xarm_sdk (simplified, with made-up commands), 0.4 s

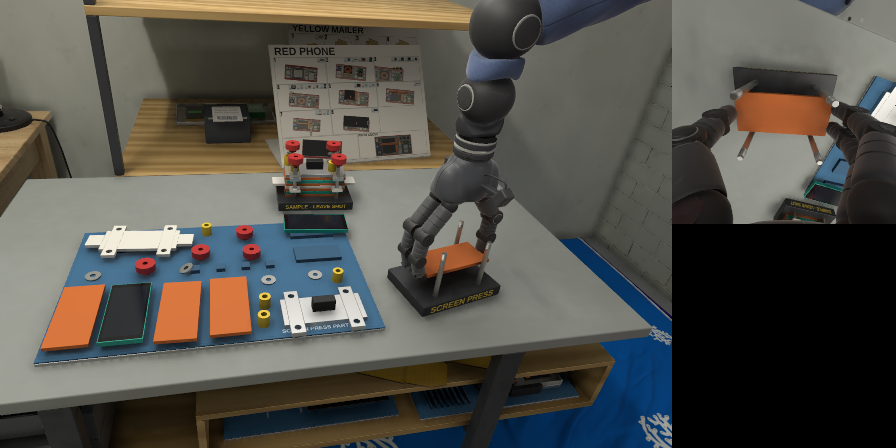R 570 -280 74, 0 0 -100, 18 98 0, 122, tips 0 -74 177, 15 71 178, -15 71 178. Base. Camera 170 296 522, 66 -54 -52, -60 -80 7
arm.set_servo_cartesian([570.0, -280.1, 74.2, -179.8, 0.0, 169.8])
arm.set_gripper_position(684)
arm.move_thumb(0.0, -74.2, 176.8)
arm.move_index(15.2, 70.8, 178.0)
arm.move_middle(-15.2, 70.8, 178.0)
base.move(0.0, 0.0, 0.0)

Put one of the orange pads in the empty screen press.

arm.set_servo_cartesian([570.0, -280.8, 44.5, -180.0, 0.2, 169.8])
arm.set_gripper_position(600)
arm.move_thumb(0.0, -60.4, 178.1)
arm.move_index(15.2, 60.3, 179.1)
arm.move_middle(-15.2, 60.3, 179.1)
